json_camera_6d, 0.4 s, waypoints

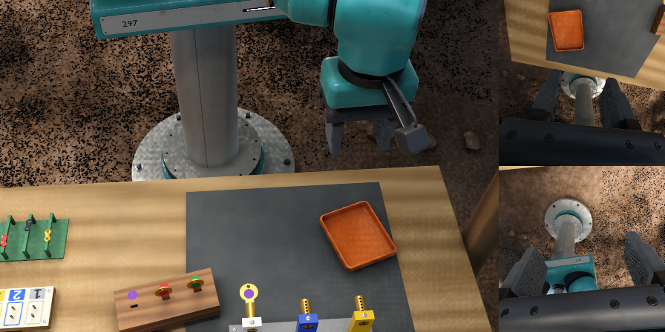R -273 -224 740, 0 60 80, -98 14 -11, 94. L 129 -38 699, 1 65 76, -99 9 -7, 48. Camera 793, 0 -60 -80
{"right": {"position": [-0.273, -0.224, 0.740], "rotation": [0.175, 0.789, -0.589, -0.985, 0.139, -0.105], "gripper": 0.094}, "left": {"position": [0.129, -0.038, 0.699], "rotation": [0.115, 0.755, -0.646, -0.993, 0.093, -0.068], "gripper": 0.048}}

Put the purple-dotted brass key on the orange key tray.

{"right": {"position": [-0.273, -0.224, 0.740], "rotation": [0.175, 0.789, -0.589, -0.985, 0.140, -0.105], "gripper": 0.094}, "left": {"position": [0.036, 0.078, 0.710], "rotation": [0.084, 0.727, -0.681, -0.996, 0.072, -0.047], "gripper": 0.040}}
